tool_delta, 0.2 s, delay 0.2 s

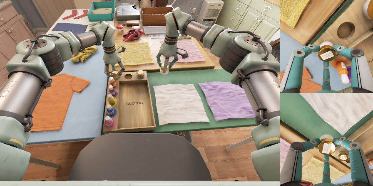R 143 441 532, 0 100 0, -96 0 -27, 42, tips 0 -28 146, 26 14 146, -25 15 146. L -149 494 540, 1 100 0, 98 -1 -19, 42, tips 0 30 146, 24 -14 146, -25 -14 147. Base. Head 0 52. Camera 553, 0 79 62, 100 0 0

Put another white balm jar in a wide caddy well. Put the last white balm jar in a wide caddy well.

R500500500500500500485t500513495i484490493m515490494 L500500505500500500485t499486495i484511493m515508494 B500500500
